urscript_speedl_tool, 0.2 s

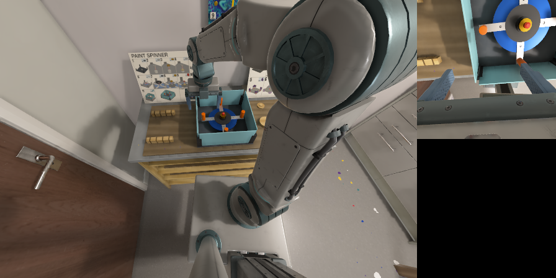R -21 438 430, 0 100 0, 100 0 7, 110. Base. Camera 660, 0 86 51, 100 0 0

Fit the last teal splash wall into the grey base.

halt
